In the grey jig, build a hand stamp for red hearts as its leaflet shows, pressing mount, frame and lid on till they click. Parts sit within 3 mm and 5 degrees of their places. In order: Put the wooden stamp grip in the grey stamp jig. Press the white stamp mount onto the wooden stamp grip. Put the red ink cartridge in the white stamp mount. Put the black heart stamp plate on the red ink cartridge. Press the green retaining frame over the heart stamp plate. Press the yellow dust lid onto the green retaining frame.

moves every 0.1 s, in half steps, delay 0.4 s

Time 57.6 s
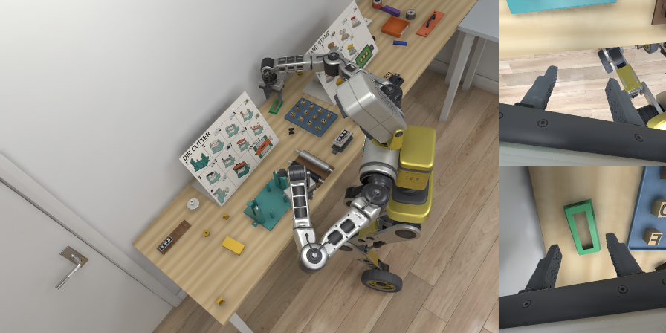C556 R460880591500600500589500454059e531823579 L486859435500600501585499553065e492817365

hold
R502500499
hold
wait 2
R499534498500498500500
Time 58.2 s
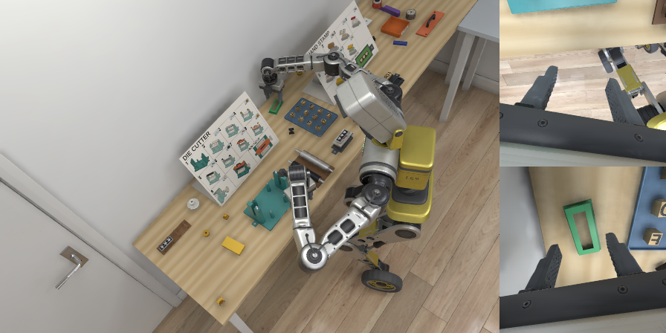C556 R460880591500600500589500454059e531823579 L486859435500600500585500552065e492817365

R501564497500496500500
R501560497
R500534500
R500518500
R500512500
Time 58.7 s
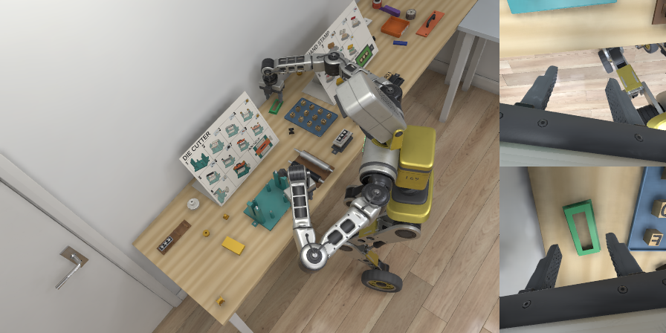C556 R460883590500600500589500455059e532824580 L486859435500600500585500552065e492817365

R500506500
hold
R500500500499500498466
hold
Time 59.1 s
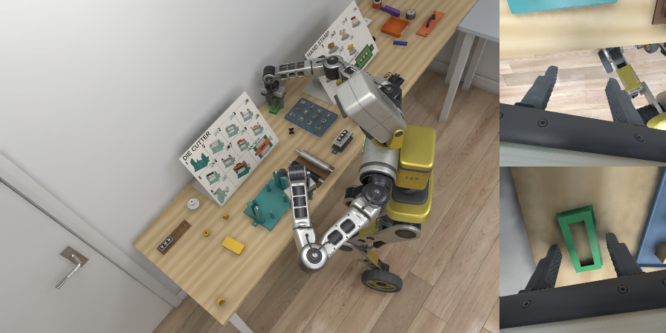C556 R461892590500600500590500456059e531828579 L486859435500600500585500552065e492817365

hold
hold
hold
hold
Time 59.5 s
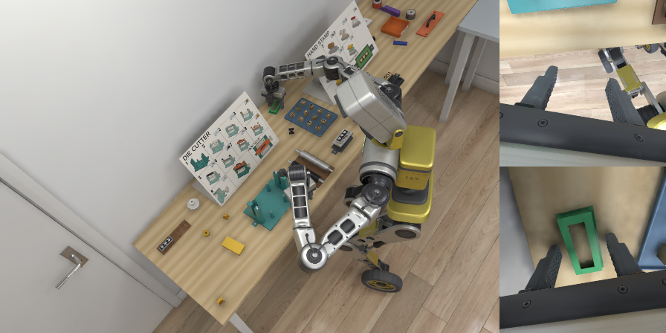C556 R461893590500600500590500456051e531828579 L486859436500600500585500552065e492817365

R500484500 L480504478498490501500
R501466497 L457508453498478501500
R507438484 L440512432500474500500
R515420468500498500500 L430514423500474500500
R526424446 L425516418500474500500
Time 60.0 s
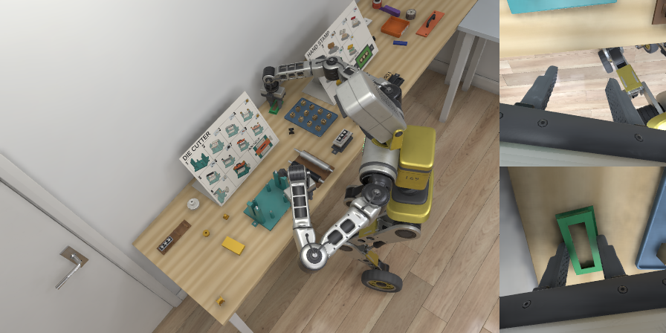C556 R461893590501600500590499456037e531828578 L486859435500600500585500553065e492817365

R533444428500498500500 L425516416501474502500
R539468415 L425516418499474503500
R540484408 L424514419498474501500
R541494405499498498500 L424514419500474500500
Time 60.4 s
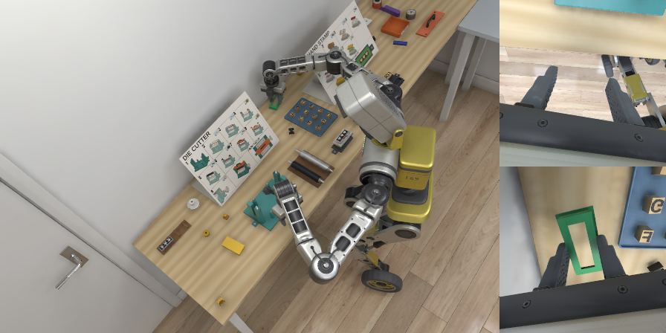C556 R462881587500600500590500457037e534823581 L474861422500600500575500567065e501819357

R543498405 L424514419501474502500
R543500405 L425516418499474503500
R541500405500498500500 L424516419498474501500
R541500405 L422514420498474501500
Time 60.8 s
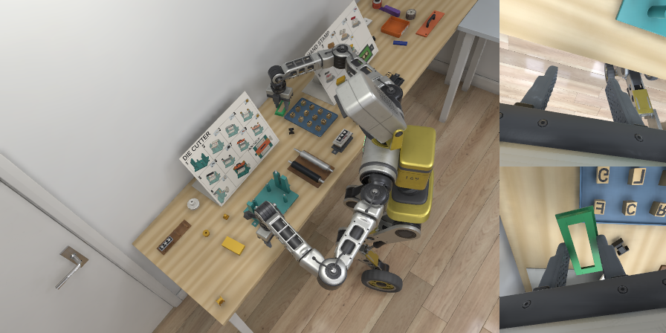C556 R471872567499600500591501458037e540820586 L456865402501600500558500582065e506821352

R541498405 L424514421499474503500
R541498405499498498500 L433512432499476503500
R542498407 L445510445499478503500
R538498418 L466506471501486502500
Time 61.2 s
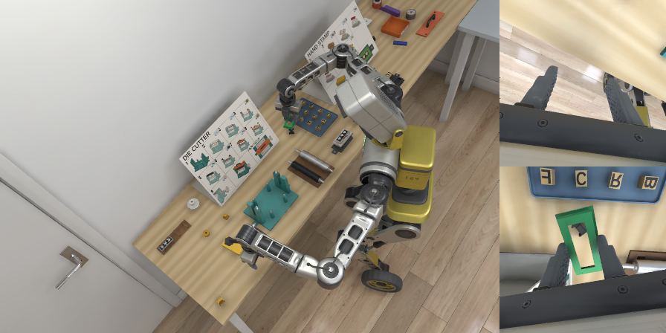C556 R480872546499600501591501459037e541820586 L439869384501600500540500591065e505822353

R529498434
R517500463 L498498501498500501500
R506500489500498500500
R500500500
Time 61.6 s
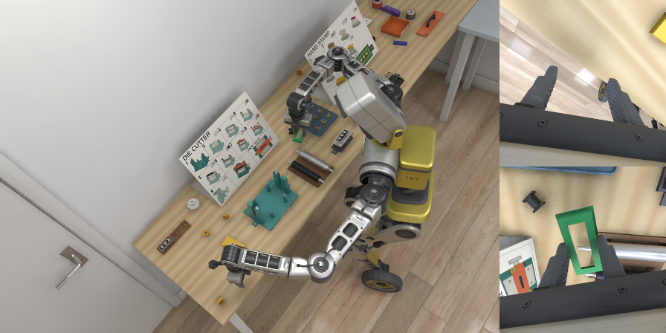C556 R489871526500600501592501460037e535820582 L426871369500600500524500597065e498823359

L499500503
B499500499
B496500490
B491500474
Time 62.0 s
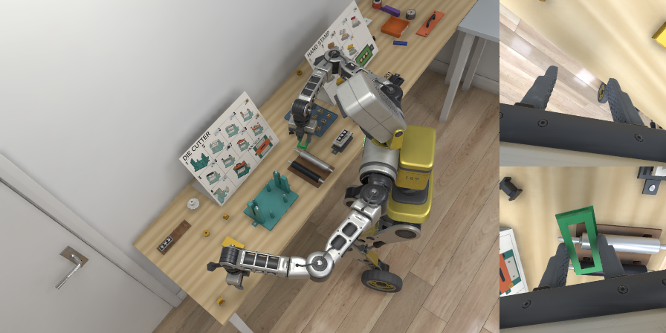C556 R492871519500600501592501461037e531819579 L426871369500600499523501597065e497823360

L500498504 B486500457
B482501445
R503500501 B480501439
L500500500 B480501439
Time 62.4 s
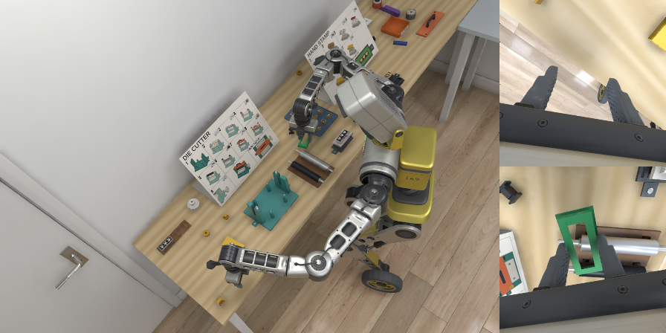C556 R494871520500600501591500459037e533819579 L425871372500600499525501597065e497823360

B483501446
B487501459
R497500499 L498502496 B493501477
hold
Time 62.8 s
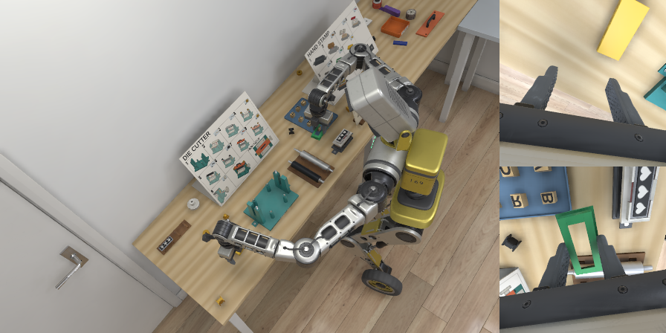C556 R513871530500600501583501444037e558819582 L419871396500600499541501591065e488823371

R497500499 L500502496
hold
hold
hold
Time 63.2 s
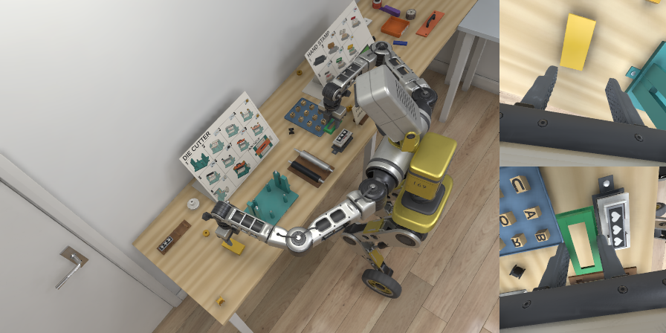C556 R525871535500600501577501436037e579819581 L417871411500600499551501586065e482823381

hold
R521504483 L476524499500504500500e488514522
R541510464 L456546498502506499500
R548518459 L467544498
R543522463497500499500 L488530498500502500500
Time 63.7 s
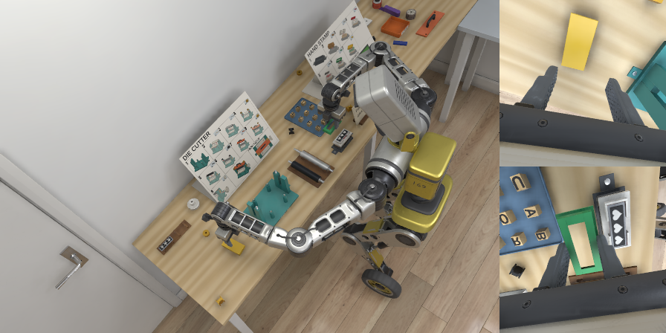C556 R524871535500600501577501436037e578819581 L417871411500600499550501587065e483823381

R528526478 L499516498
R508522493
R500514500
R500504500 L500500500
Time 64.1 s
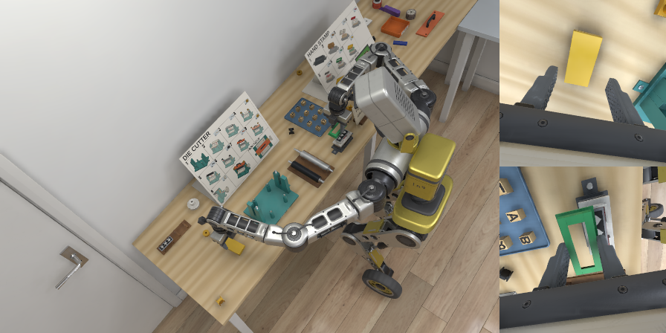C556 R531873529500600501577501436037e579821582 L411878410500600500552499585065e479826387

hold
hold
L498532501
L498560501
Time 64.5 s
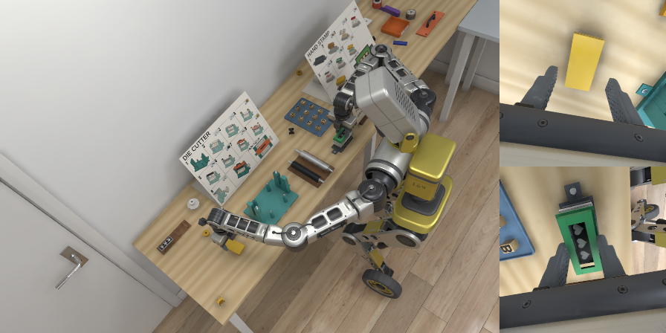C556 R534877526500600500577500436037e579824582 L411880410500600500553500585065e479826387

L500558500
L500538500
L500524500
L500516500
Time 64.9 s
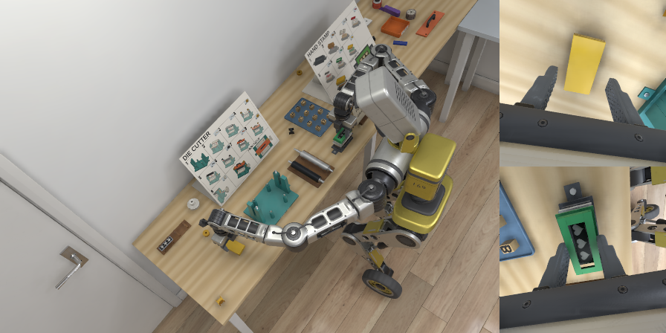C556 R534877526500600500577500436037e579824582 L411885410500600500553500585065e479827387

hold
hold
L500500500500500500468
hold
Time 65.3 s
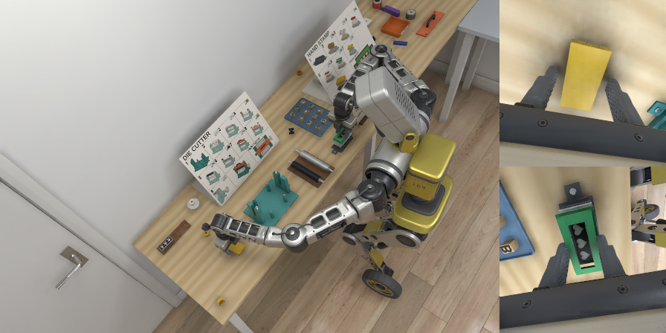C556 R534877526500600500577500436037e579824582 L411893410500600500553500585065e479831388

hold
hold
hold
hold
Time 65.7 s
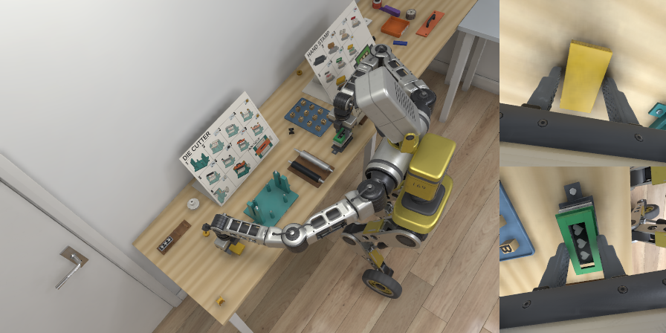C556 R534877526500600500577500436037e579824582 L411893410500600500553500585044e479831388

R500502500
R500508500
R500516500
R500520500
R498520501
R498514501
hold
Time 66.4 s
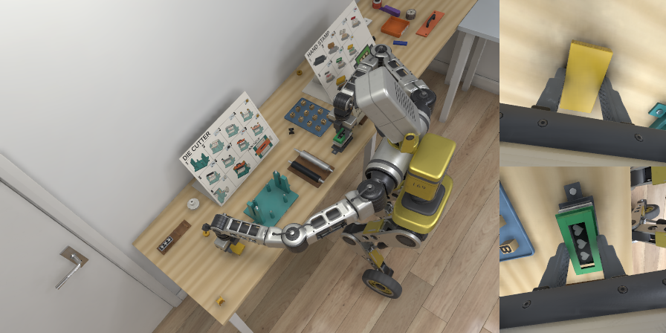C556 R534878526500600500577500436037e579824582 L411893410500600500553500585044e479831388

R500508500
hold
hold
R500516500
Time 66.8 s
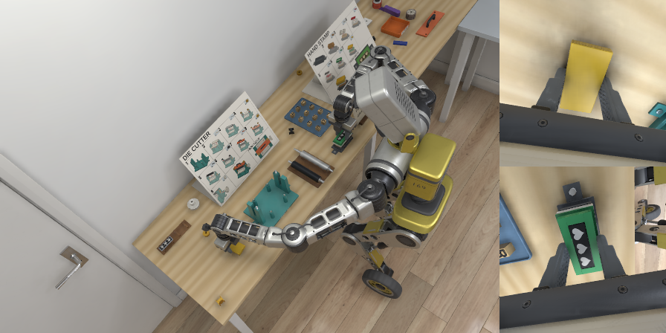C556 R534881526500600500577500436037e579826582 L411893410500600500553500585044e479831388

R500524500
R500532500
R500540500500500500500
R500540500
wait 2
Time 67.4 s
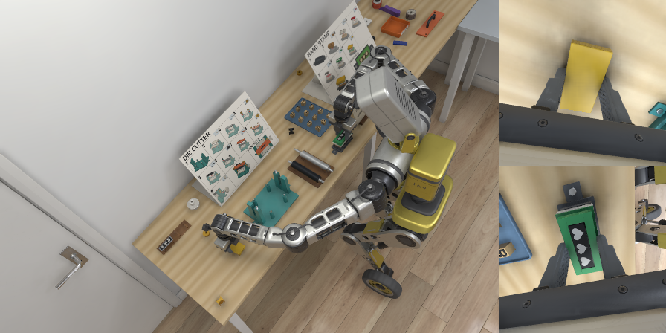C556 R534881526500600500577500436037e579826582 L411893410500600500553500585044e479831388

hold
R500520500
R500504500499500498512
R500502500
hold
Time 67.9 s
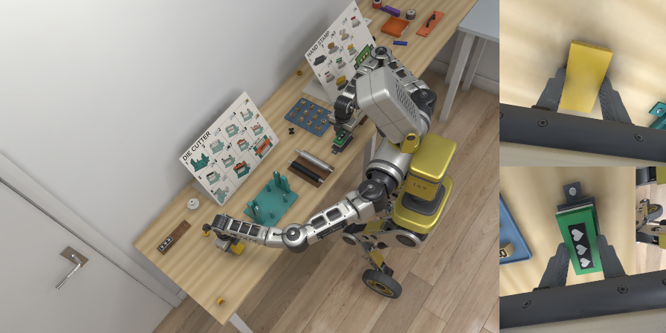C556 R534882526499600501577501436037e580826582 L411893410500600500553500585044e479831389

R500496500
hold
hold
R500500500
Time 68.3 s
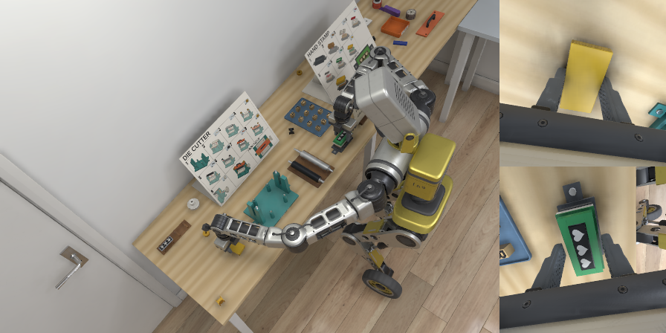C556 R534882526500600500577500436049e579827582 L411893410500600500553500585044e479831388

R500498500 L500498500
R500486500 L500486500
R501468502 L501466502501502502500
R508440514 L511434515501512502500
R518418529e538454513 L522408528500524500500
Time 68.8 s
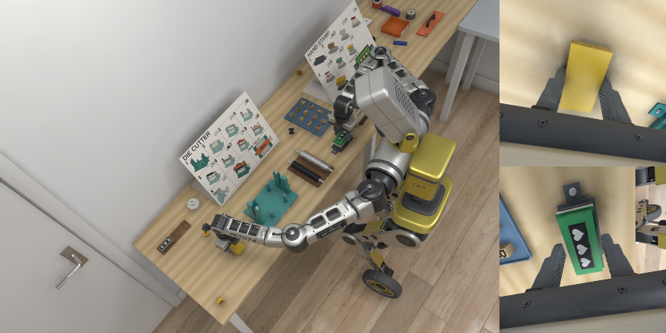C556 R534882526500600500577500436049e579826582 L411893410500600500553500585044e479831388

R528412542 L530400535499528498500
R534420551 L532402537499528498500
R539432559 L535404542500526500500
R545442568 L540408546500526500500
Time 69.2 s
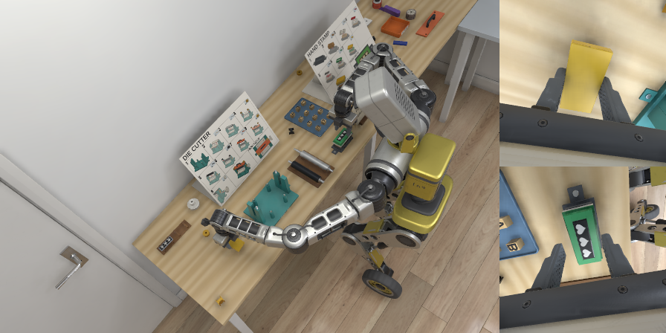C556 R535872528500600500577500436049e581823582 L412883413499600500558500581044e480828386

R549452577 L549422556500526500500
R550462581499500498500 L558440567499526498500
R553470582 L565458575499526498500
R552476580 L569472580499528498500
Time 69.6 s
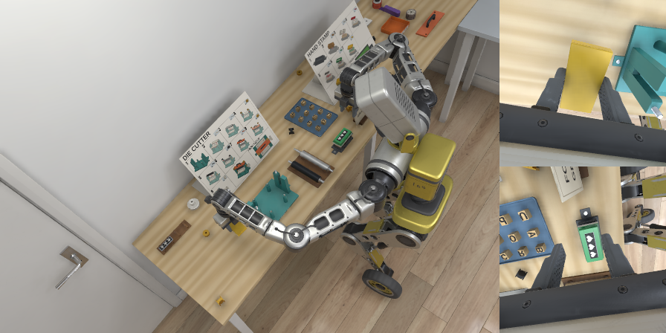C556 R543855540499600500577501436049e595815585 L420861421499600500574501568044e480822385

R547480572 L572480581502528499500e492482518
R538484560 L573482583502526499500e493474520
R521490537 L574482580500526500500e493470525
L576484579500526500500e490472534
